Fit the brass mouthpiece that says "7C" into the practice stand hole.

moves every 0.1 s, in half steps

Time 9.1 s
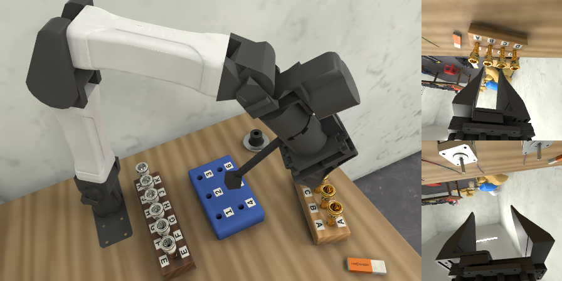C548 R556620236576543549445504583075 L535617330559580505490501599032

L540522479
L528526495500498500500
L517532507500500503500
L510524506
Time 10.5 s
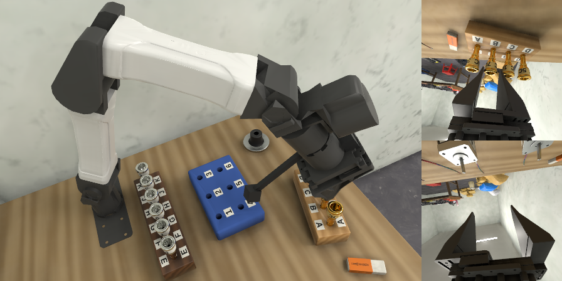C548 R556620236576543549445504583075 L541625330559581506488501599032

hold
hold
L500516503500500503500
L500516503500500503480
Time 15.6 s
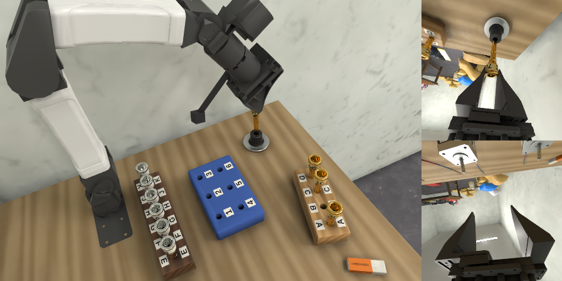C548 R556620236576543549445504583075 L514619383554580525461498592026

L504514504
L504516504
L503518503
hold
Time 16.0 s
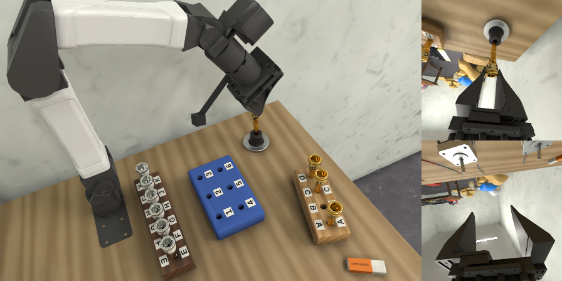C548 R556620236576543549445504583075 L514621383554580525461498592026

hold
hold
L503514503
L503524503
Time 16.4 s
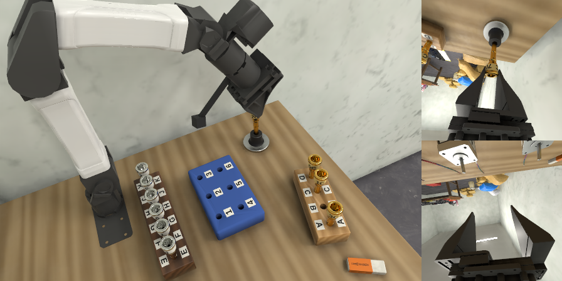C548 R556620236576543549445504583075 L514623383554580525461498592026

L503530503
L503526503
L502524504
L502522504
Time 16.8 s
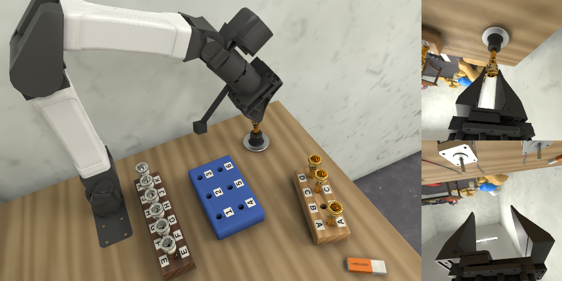C548 R556620236576543549445504583075 L514627384554580525460498592026

hold
L502512504
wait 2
L500512503500500500522
hold
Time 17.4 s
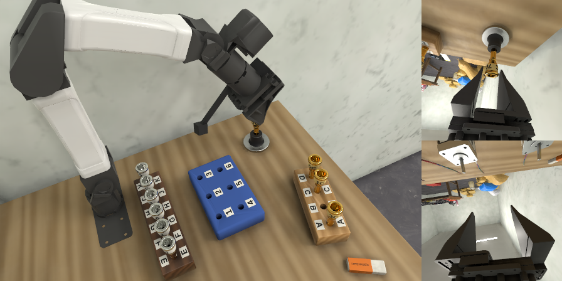C548 R556620236576543549445504583075 L514627384555579526460498592045

L500512503
hold
L497494500500500500507
L491468495
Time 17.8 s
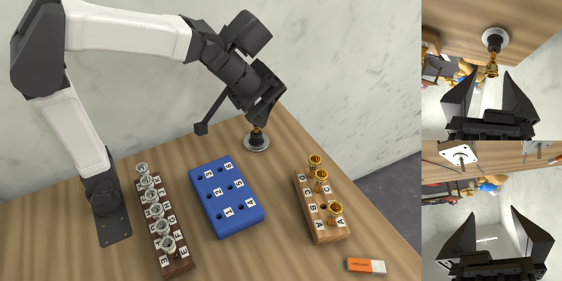C548 R556620236576543549445504583075 L514627383555580525461498592055

L482446490500500497500
L479428487
L478420486
L475420486502498494500
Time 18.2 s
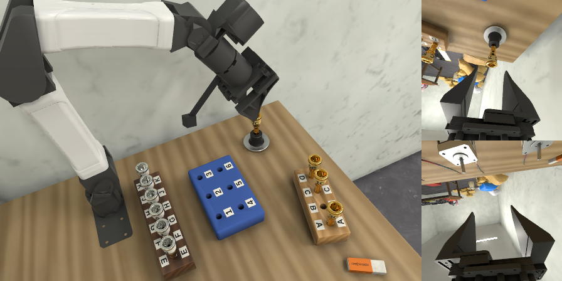C548 R556620236576543549445504583075 L509617381555580525460498592055

L477430487
L481446488
L488464492
L494476495
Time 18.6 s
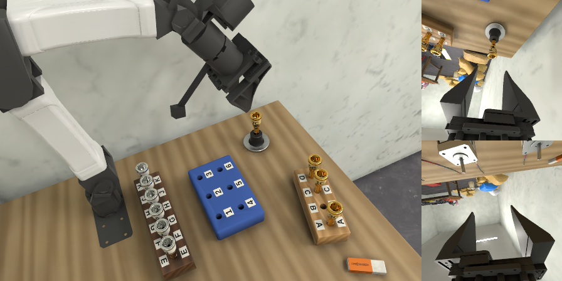C548 R556620236576543549445504583075 L505610379555580525460498592055

hold
hold
hold
hold
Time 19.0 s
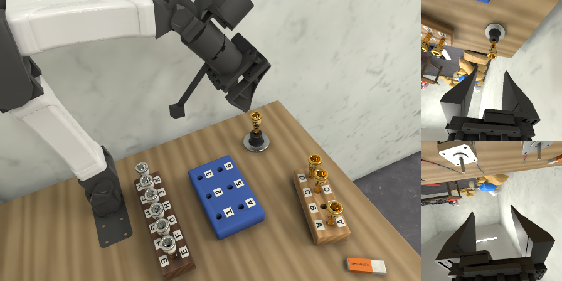C548 R556620236576543549445504583075 L505610379554580525460498592055

hold
hold
hold
hold
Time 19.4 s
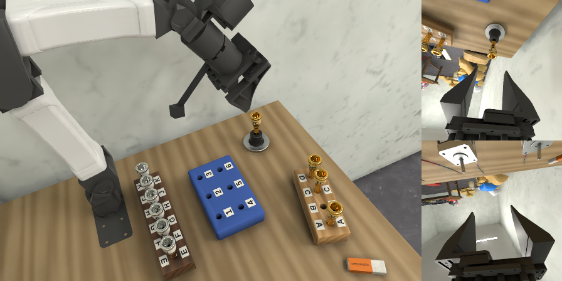C548 R556620236576543549445504583075 L505610379554580525460498592055

done
